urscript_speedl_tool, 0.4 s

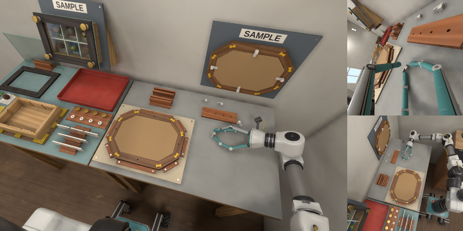R 210 714 368, -83 42 36, 38 91 -17, 28, tips 0 -20 199, 18 10 200, -18 10 199. Base. Camera 1583, 1 84 55, 100 -1 0

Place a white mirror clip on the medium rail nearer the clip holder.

speedl(in_tool([0.001, 0.002, 0.004, 0.00, 0.00, 0.00]), a=5)
rq_move(216)
set_thumb([0.000, 0.000, 0.000])
set_index([-0.003, 0.001, -0.001])
set_middle([0.005, -0.002, -0.001])
set_base([0.000, 0.000, 0.000])
